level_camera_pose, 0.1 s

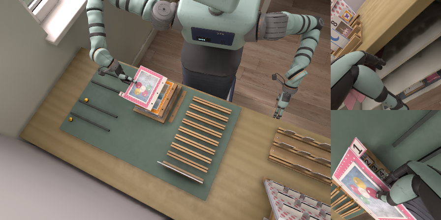R -247 949 536, 89 16 -42, -14 99 6, 0, tips 13 32 104, 18 45 105, 3 44 105. L 454 1111 439, 0 100 1, 27 -1 96, 81, tips 13 10 103, 18 -89 104, 3 -90 105. Base. Camera 1832, -10 92 37, 99 10 0
R438737384589516458486599506000t500500500i500500500m500500500 L614778360500600501527499596081t500500500i500500500m500500500 B500500500

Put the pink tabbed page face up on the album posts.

R442737382589516458484599504000t501510496i499494497m500496498
